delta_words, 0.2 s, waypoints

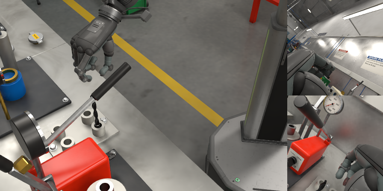R -139 670 763, -9 96 -25, -63 -25 -74, 18, tips 20 31 128, 20 81 130, 7 51 88, -12 48 77, -26 48 69. L 842 660 477, -66 -4 -75, -69 43 59, 114, tips 18 13 147, 25 -124 148, 5 -124 149, -15 -125 145, -33 -123 122. Camera 855, -1 69 72, 100 1 0

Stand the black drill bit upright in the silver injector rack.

R right 17 up 6 away 27 tipnear 7 ccw 1 tipleft 9 open 1t500500501i501500499m500500500r500500502l500500500 L down 1
